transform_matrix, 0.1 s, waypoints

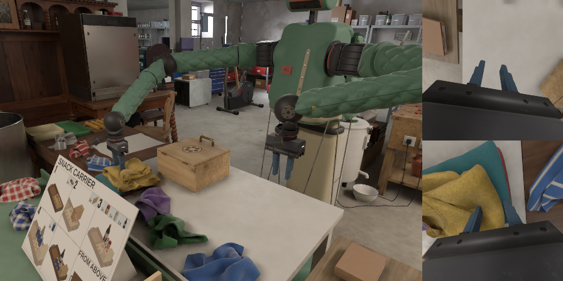R 907 -342 62, -1 1 -100, 8 -100 -1, 47. L 637 326 214, 0 0 -100, 14 -99 0, 34. Camera 1325 798 616, -60 -72 -35, -77 63 2
right matrix: 0.997 0.079 -0.006 0.907 0.079 -0.997 0.012 -0.342 -0.005 -0.012 -1.000 0.062; gripper: 0.047
left matrix: 0.990 0.144 -0.003 0.637 0.144 -0.990 0.000 0.326 -0.003 0.000 -1.000 0.214; gripper: 0.034

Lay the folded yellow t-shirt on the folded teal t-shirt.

right matrix: 0.998 0.065 0.002 0.906 0.065 -0.998 0.004 -0.342 0.002 -0.004 -1.000 0.056; gripper: 0.043
left matrix: 0.990 0.143 0.001 0.636 0.143 -0.990 -0.011 0.326 -0.001 0.011 -1.000 0.215
